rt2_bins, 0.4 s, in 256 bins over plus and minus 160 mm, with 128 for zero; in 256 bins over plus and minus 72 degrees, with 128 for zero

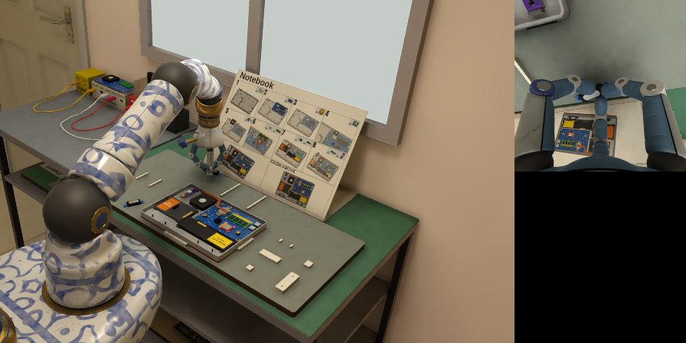R 631 212 36, 0 -1 -100, 66 75 0, 12, tips 0 -16 133, 9 5 131, -13 9 133. Base. Camera -360 -677 812, 70 50 -50, 61 -79 7

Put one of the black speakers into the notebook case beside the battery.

0 127 128 129 128 128 128 255 128 128 129 129 128 128 127 129 129 128 128 128
